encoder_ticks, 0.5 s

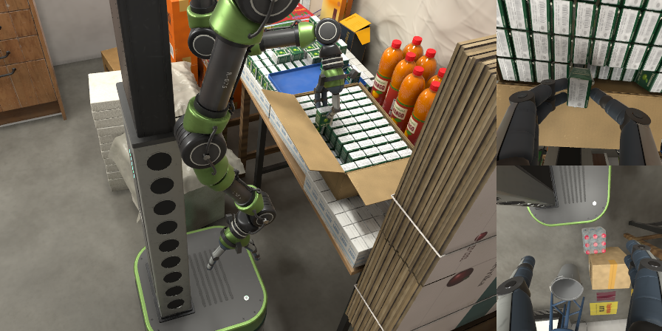R joints 1 -24 59 -1 -75 -1, 56 -221 700, 0 0 -100, 100 0 0, 126, tips 0 -75 146, 12 74 147, -12 74 147. L joints -23 -2 106 37 -86 118, 415 4 1030, -1 -1 -100, 2 -100 1, 29, tips 0 24 144, 12 -23 146, -12 -23 146. Torso joints 842. Base. Camera -231 -987 1976, 26 64 -72, 94 -33 5
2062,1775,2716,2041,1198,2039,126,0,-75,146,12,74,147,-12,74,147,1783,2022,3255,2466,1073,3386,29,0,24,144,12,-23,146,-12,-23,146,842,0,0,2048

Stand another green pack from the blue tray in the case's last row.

2063,1776,2716,2040,1198,2038,126,0,-75,146,12,74,147,-12,74,147,1685,2073,3114,2304,1122,3450,15,0,17,142,12,-17,145,-12,-18,145,842,0,0,2048
